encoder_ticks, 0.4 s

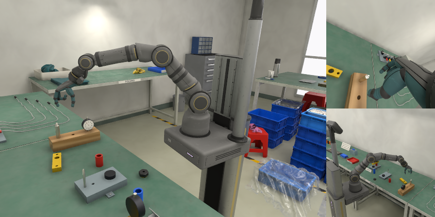R joints 25 34 -4 68 0 41 4, 589 -264 1009, 0 0 -100, 86 -51 0, 34, tips 13 8 104, 12 71 105, 5 37 62. Torso joints 511. Base. Camera 744 762 1324, -52 -79 -32, -84 54 3
2330,2436,2006,2825,2047,2510,2093,34,13,8,104,12,71,105,5,37,62,511,0,0,2048

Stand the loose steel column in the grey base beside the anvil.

2331,2589,2002,2677,2046,2506,2104,34,13,8,104,12,71,105,5,37,62,511,0,0,2048
